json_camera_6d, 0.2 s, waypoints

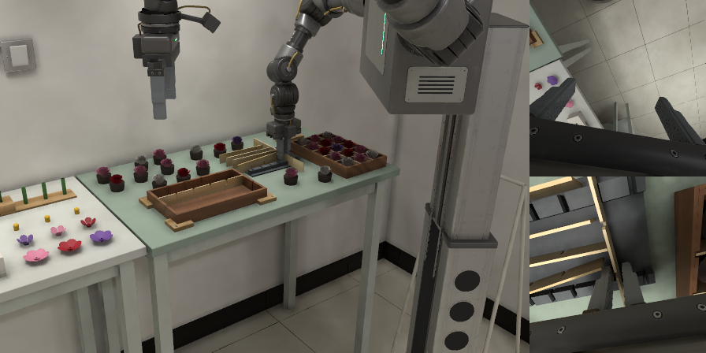R 63 -71 1923, 0 92 40, 82 -23 53, 14. L -173 -130 998, -1 92 40, 2 40 -92, 110. Base. Camera 738, 1 -92 -40
{"right": {"position": [0.063, -0.071, 1.923], "rotation": [-0.578, -0.329, 0.747, 0.816, -0.230, 0.530], "gripper": 0.014}, "left": {"position": [-0.173, -0.130, 0.998], "rotation": [1.000, 0.002, 0.018, 0.016, 0.403, -0.915], "gripper": 0.110}, "base": [0.000, 0.000, 0.000]}

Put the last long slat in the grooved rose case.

{"right": {"position": [0.063, -0.070, 1.922], "rotation": [-0.578, -0.330, 0.746, 0.816, -0.230, 0.531], "gripper": 0.000}, "left": {"position": [-0.173, -0.130, 0.998], "rotation": [1.000, 0.001, 0.018, 0.016, 0.403, -0.915], "gripper": 0.110}, "base": [0.000, 0.000, 0.000]}
